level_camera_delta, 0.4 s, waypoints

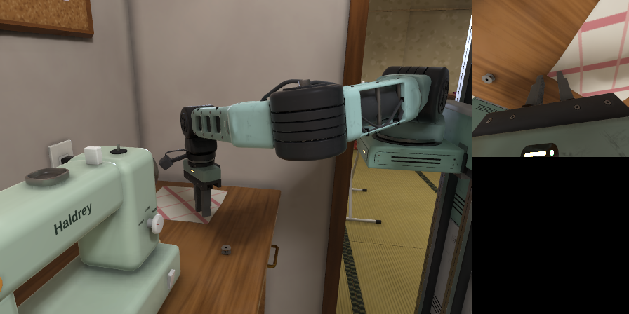R -84 360 736, 0 100 0, -54 0 84, 26. Camera 400, 0 29 96, 100 0 0

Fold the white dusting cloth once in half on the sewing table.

R509529501500500500500
